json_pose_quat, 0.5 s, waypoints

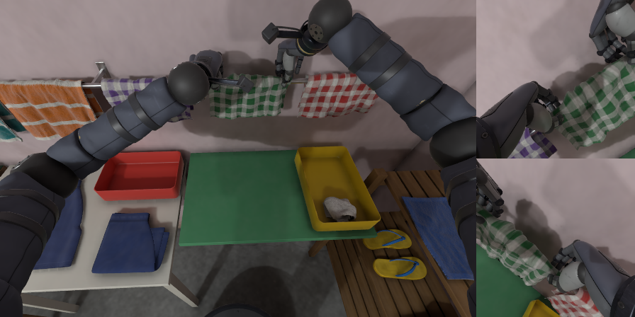R 685 -125 1208, 10 2 -99, 98 18 11, 14, tips 15 31 124, 21 61 125, 4 60 125, -13 57 121, -28 58 109. L 672 56 1206, 54 -5 -84, -84 8 -54, 14, tips 15 -33 124, 21 -63 125, 4 -62 125, -13 -59 122, -27 -60 109. Base. Head 0 50. Camera 127 0 1528, 64 0 -77, 0 -100 0
{"right": {"position": [0.685, -0.125, 1.208], "rotation": [0.033, 0.638, 0.768, 0.041], "gripper": 0.014, "thumb": [0.015, 0.031, 0.124], "index": [0.021, 0.061, 0.125], "middle": [0.004, 0.060, 0.125], "ring": [-0.013, 0.057, 0.121], "little": [-0.028, 0.058, 0.109]}, "left": {"position": [0.672, 0.056, 1.206], "rotation": [0.191, -0.646, 0.709, -0.207], "gripper": 0.014, "thumb": [0.015, -0.033, 0.124], "index": [0.021, -0.063, 0.125], "middle": [0.004, -0.062, 0.125], "ring": [-0.013, -0.059, 0.122], "little": [-0.027, -0.060, 0.109]}, "base": [0.000, 0.000, 0.000], "head": [0.000, 0.874]}

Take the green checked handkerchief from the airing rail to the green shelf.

{"right": {"position": [0.685, -0.124, 1.214], "gripper": 0.000, "thumb": [0.015, 0.040, 0.122], "index": [0.021, 0.058, 0.124], "little": [-0.028, 0.058, 0.110]}, "left": {"position": [0.670, 0.057, 1.211], "gripper": 0.005, "thumb": [0.015, -0.039, 0.123], "index": [0.021, -0.059, 0.124], "ring": [-0.013, -0.058, 0.121]}, "head": [0.002, 0.874]}
